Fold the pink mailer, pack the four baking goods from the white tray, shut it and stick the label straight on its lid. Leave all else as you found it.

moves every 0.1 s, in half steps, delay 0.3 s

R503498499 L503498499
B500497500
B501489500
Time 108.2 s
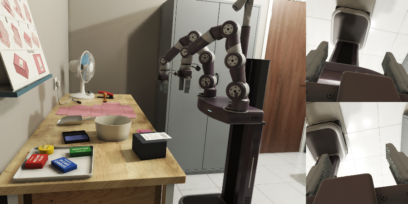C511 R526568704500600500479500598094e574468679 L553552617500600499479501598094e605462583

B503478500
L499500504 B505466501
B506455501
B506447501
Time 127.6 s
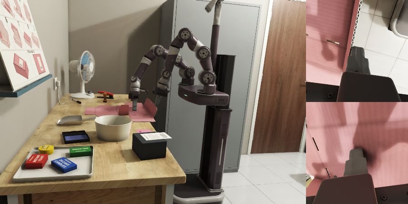C511 R475599669505588453481547586000e510494713 L512587656478597502595521523000e553467652

L453508489497500490500
L443518487500500489500
L451522488499500491500
L467522492500500494500
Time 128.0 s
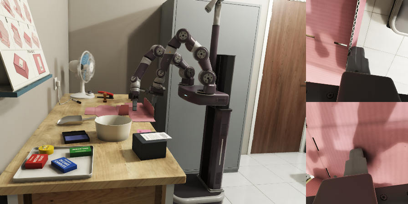C511 R475599669505588453481547586000e510494713 L505587655484599501596515522000e547469652

L478520496
L484518496499500497500
L488516498499500497500
L488518498
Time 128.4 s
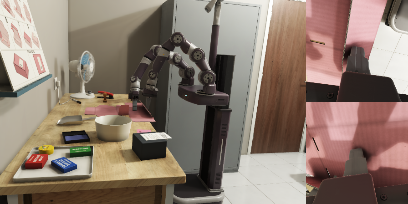C511 R475599669505588453481547586000e510494713 L497591653490599501597510522000e541474651

L490520498501500498500
L490522498
L490524498499500497500
L490524498
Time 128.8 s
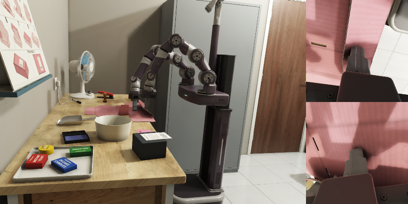C511 R475599669504588452480547586000e510494713 L496593653492600500597508522000e538477651

L492524499
L498518499
L518490505500500506500
L543464510501500513500
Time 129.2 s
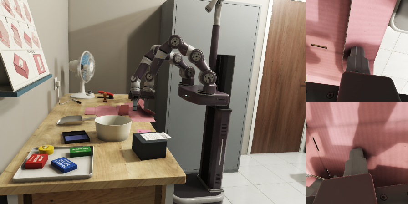C511 R475599669504588452480547586000e510494713 L495594653493600500597507522000e536478651

L571460516502500516500
L585472518501500513500
L589498508
L582522493501500496500
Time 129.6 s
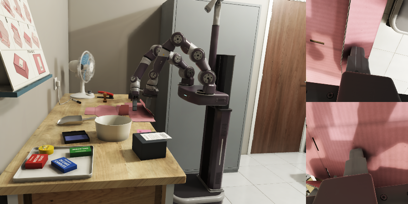C511 R475599669505588453481547586000e510493713 L500590654486599501597513522000e541474651

L568546468501502481500
L551554455501502470500
L529536468500500478500
L511512487499500491500
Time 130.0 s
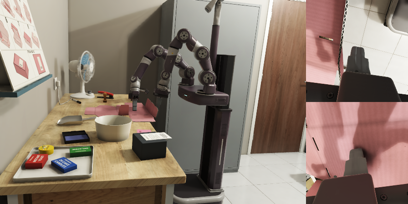C511 R475599669505588453481547586000e510494713 L518593652486599501597513522000e549469650

hold
hold
L495502485
L487506467
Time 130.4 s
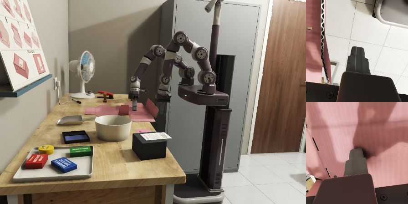C511 R475599669505588453481547586000e510494713 L522597648496600501598503522000e545473647

L484508458
L482506457
L467496457505502504500
L448484461512502509500
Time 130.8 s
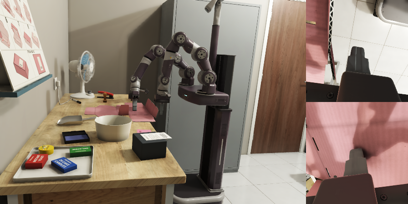C511 R475599669505588453481547586000e510494713 L520598644497600501598503522000e544473645

L431474478514500509500
L427472500514498508500
L432472528515500501500
L442476551513502494500
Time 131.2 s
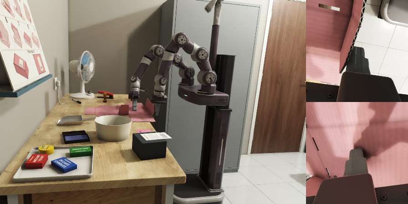C511 R475599669505588453481547586000e510493713 L510596635492599508597506522000e543475637

L455482566508502486500
L470488574503502482500
L492496576498504478500
L511502577494504476500
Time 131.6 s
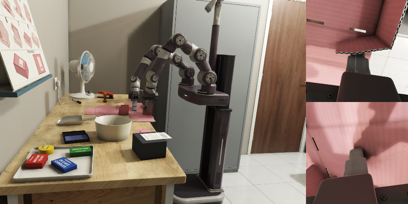C511 R475599669505588453481547586000e510493713 L499592642495599516598501521000e541476638

L533512570489502479500
L544518558487500482500
L534516534494500489500
L510504508
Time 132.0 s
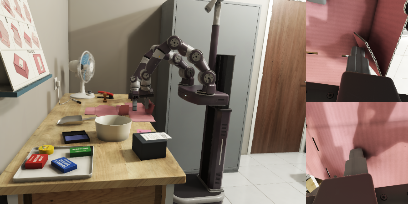C511 R475599669505588453481547586000e510493713 L499592659513599511597485520000e535480651

L480490475508500507500
L460480448513500518500
L464482426512498524500
L480492418510496525500
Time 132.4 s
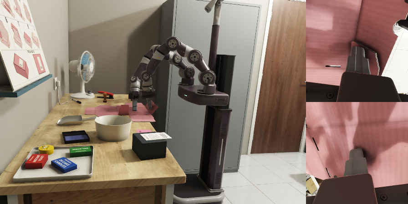C511 R475599669505588452481548586000e510493713 L502593662516598509596482520000e535481653

L505498414506496524500
L518502419504498519500
L517502449
hold
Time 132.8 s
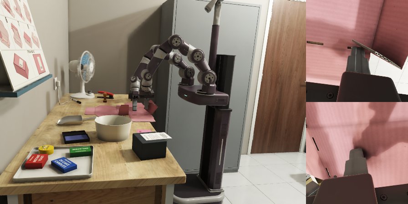C511 R475599669505588453481547586000e510493713 L497591646499598518598497521000e539478641

hold
hold
hold
hold
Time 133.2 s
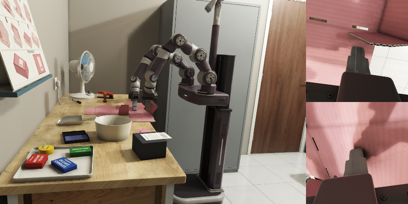C511 R475599669505588453481547586000e510493713 L499591639495598519598501521000e541477636

L467506492489498506540
R504512500 L429512484477498510540
L411514481472498513540
L409512480475498514540
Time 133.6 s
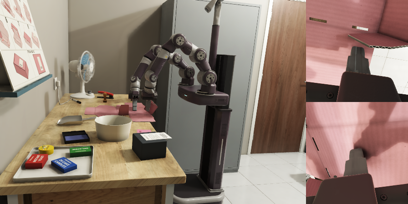C511 R475599669505588453481547586000e510493713 L498591639495598518598501521000e541477637

L405514481483500511540
L402514482489500506517
L407512492
L421510504
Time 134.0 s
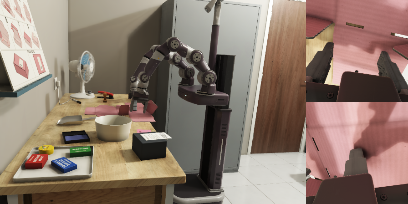C511 R475599669505588453481547586000e510493713 L478595634486599499597514521088e532485640

L448506523
L475500538
L501498532
L513496516
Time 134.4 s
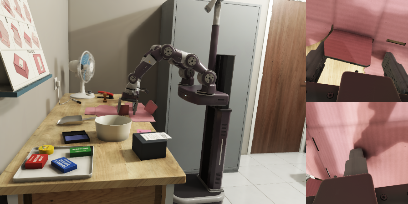C511 R475599669505588453481547586000e510493713 L462597635485599497597515521094e524495642

L519486505501500498500
L522474504501500496500
L526466506501500496500
L532462506502500494500
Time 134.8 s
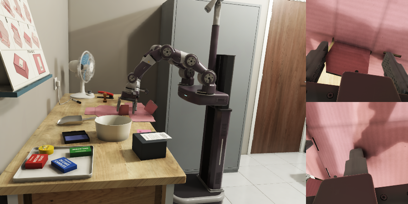C511 R475599669505588453481547586000e510493713 L463596640485599497597516521094e525494644

L540466509501500492500
L544470508502500490500
L548474510503500486500
L552476509505500481500
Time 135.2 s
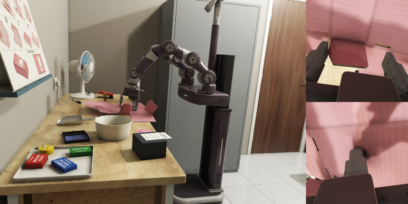C511 R475599669506588453481547586000e510493713 L467589640486599497597514521094e528488645

L558476511508500469500
L560478512508500462500
L562490513508500469500
L562500511506500479500
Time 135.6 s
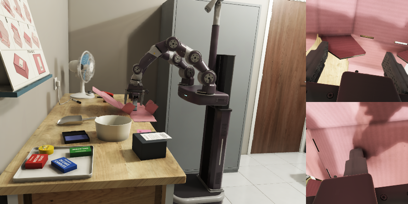C511 R476599669506588453480547586000e510493713 L477581642498600500598502521094e534481645

L552508509504500484500
L536510507502500488500
L519514505500500500500
L509518504498500510500
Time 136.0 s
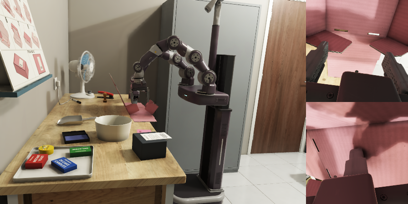C511 R476599669506588453480547586000e510493713 L487580644512599503597487521094e535480645

L503516503499500508500
L501512503499500502500
hold
hold
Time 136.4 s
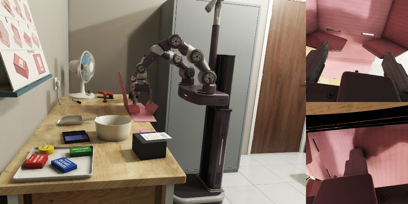C511 R476599669505588453480547586000e510494713 L490581645508600502597491521094e537477646

R495476519499502502500 L503514499500498500495
R488446543497502503500 L501514498499494502500
R473448575491504507500 L500514500499496502495
R464472600488508510500 L502516501
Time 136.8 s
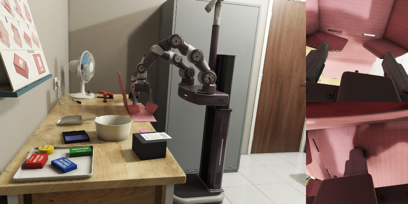C511 R476599669505588453481547586000e510494713 L490581645508600502597492521093e537477646

R458488610485510511500 L502516501501500498495
R454492611484510513500 L500516500501500498500
R454494611486510514500 L501516498500500500495
R454494611486510514500 L501518498500500500500
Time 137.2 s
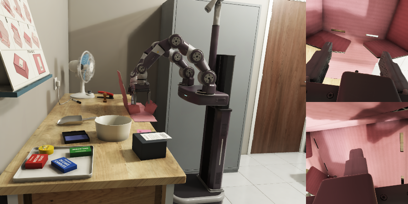C511 R470591686498585447481552583000e511487724 L489582645506600501597494523076e537477646

R451494606485510511500 L501518498500500500495
R442494596487510512500 L501518498500500500500
R424500559493506508500 L501518498499500502495
R413506514496504505500 L501520498500500504500
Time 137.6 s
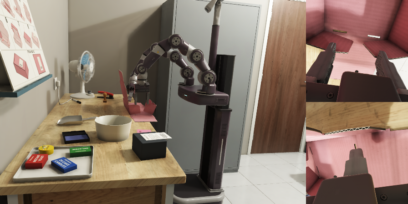C511 R459589712485576437482561577000e508490745 L488583645504600501597496524064e537477646

R434508460 L501520498500500506495
R472504427 L501522498500500506500
R516498435502500501500 L501522496498500510495
R550498465504498500500 L503524497498500512500
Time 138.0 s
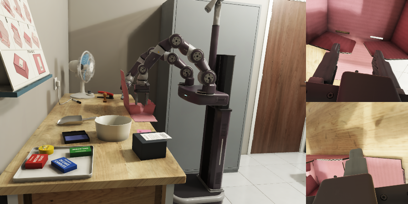C511 R444590717481573434482563575000e502499749 L488583645499600500597501524051e538477646

R571498488513496499500 L504520500496500509495
R581500495522496498500 L504520500498500506500
R581498484534496500500 L504516500501500503495
R575498471544496504500
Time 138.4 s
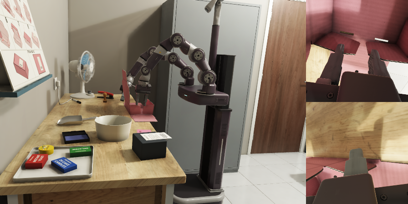C511 R449590709481574436481561577000e504496745 L487585645491600498597510524037e540476647

R561498453547496507500 L504512500501500498500
R546500441544498508500
R525498439536498507500
R509498442528498506500
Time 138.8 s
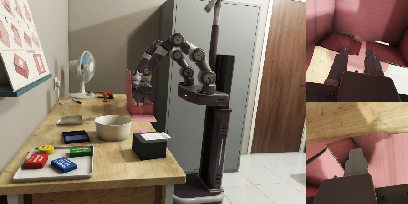C511 R466590704480589460478536591000e515482732 L487585645488599497596513524030e540475647

R497500441523500507500
R480500439519500507500
R466498442519500507500
R471498463513500505500
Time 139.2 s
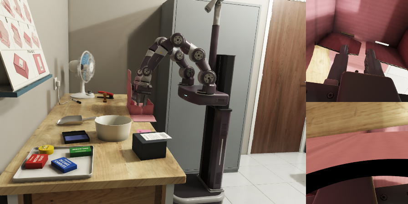C511 R469590692476595480477514596000e518479718 L487585645488599497596513524031e540475647

R488498487
R511498515494500500500
R528498539484500496500 L504512501
R531498553481500495500
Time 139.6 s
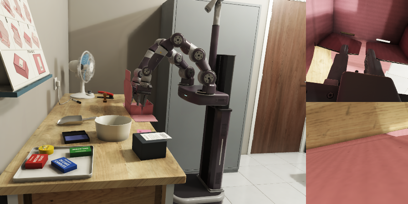C511 R464590683473596489476504597000e518482711 L487585645488599497596513524031e540475647

R518500558479500492500
R507500560479500492500
R493500564477500493500
R484500569477500493500
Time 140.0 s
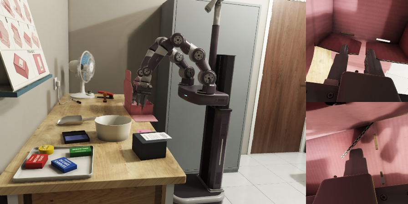C511 R469590691475595479476515596000e518479717 L487585645488599497596513524031e540475647

R501502586494498487500
R534504607517494479500
R569506610531492475500
R590510601534494479500
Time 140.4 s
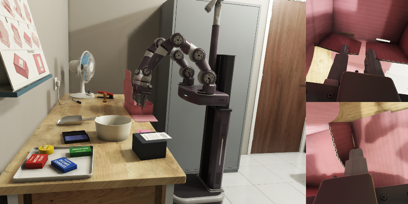C511 R467590708482592466478530593000e515479733 L487585645488599497596513524031e540475647

R604512580532496489500
R617514559527498495500
R613512524522498498500
R598510484518498498500
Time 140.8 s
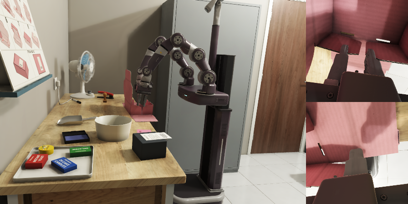C511 R484592728496599485477514596000e518474739 L487585645488599497596513524030e540475647

R558506438511498500500
R514504402
R492500414
R494498455
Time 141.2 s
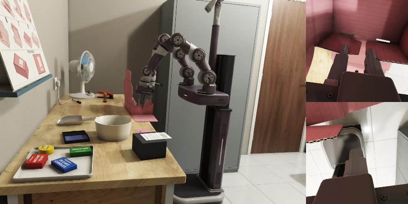C511 R503595727496600497477502597000e524471732 L487585645488599497596513524031e540475647

R498498489500500500500
hold
hold
hold
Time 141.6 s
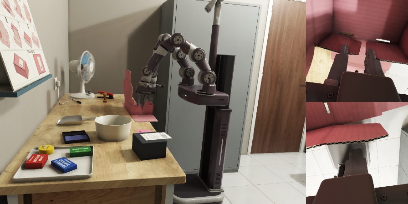C511 R502595716497600498477502597000e524472724 L487585645488599497596513524031e540475647

hold
hold
R498500499
hold
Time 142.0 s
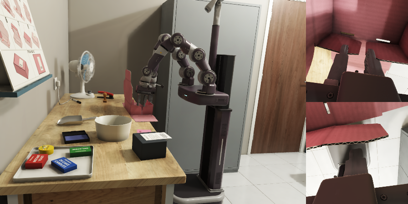C511 R502595716497600498476502597000e524472724 L487585645488599497596513524031e540475647

hold
hold
R485498507500498500500
R467498513500496500500
R459500519500494500500
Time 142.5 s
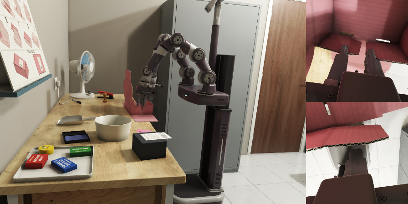C511 R501595716497600498476502597000e524472724 L487585645488599497596513524031e540475647

R455500517498494499500
R445498509493496502500
R434496499486500503500
R435494480482500502500
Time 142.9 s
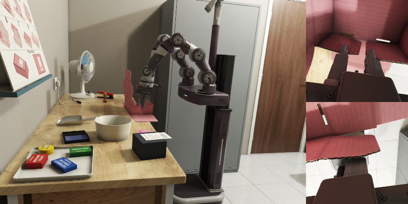C511 R496595718497600497474502597000e522473726 L487585645488599497596513524031e540475647

R443492459482500497500
R461490440488500493500
R478490429494500489500
R496492426501498485500
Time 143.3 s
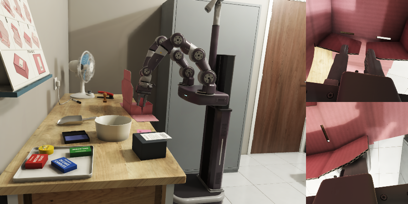C511 R483594718497599489472510596000e517476730 L487585645488599497596513524031e540475647

R508496428507496481500
R528498432513496482500
R542498441519498484500
R558500456522498487500
